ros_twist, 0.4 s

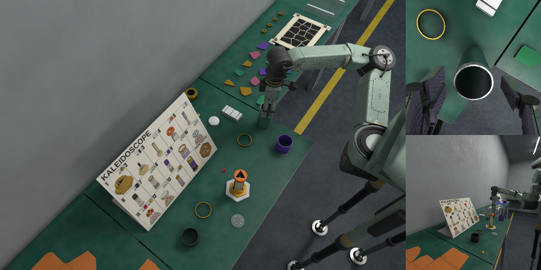R 603 -78 138, 0 0 -100, 51 -86 0, 74. Base. Camera 346 628 1088, 34 -40 -85, -79 -61 -3

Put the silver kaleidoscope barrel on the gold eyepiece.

twist: {linear: {x: 0.000, y: 0.000, z: -0.034}, angular: {x: 0.00, y: 0.00, z: 0.00}}
gripper: {position: 0.074}
cmd_vel: {linear: {x: 0.000, y: 0.000}, angular: {z: 0.000}}
